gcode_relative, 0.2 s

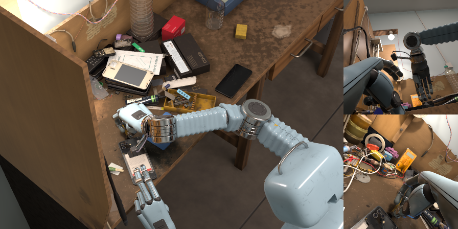R 804 22 809, 4 -1 -100, 98 -21 4, 13, tips 16 74 126, 25 103 127, 7 104 127, -11 105 123, -27 108 106. L 623 120 798, 74 -57 -36, -47 -5 -88, 108, tips 14 -29 126, 25 -155 128, 6 -155 127, -9 -63 72, -21 -61 62. Camera 79 683 2145, 39 -47 -79, -77 -64 0

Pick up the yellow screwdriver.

T1 G91 G1 X2.4 Y-1.5 Z0.5 A-0.3 B0.3 C8.0 S12.4
T1 M100 (index) -0.1 1.4 -0.1
T2 G91 G1 X0.0 Y0.1 Z0.0
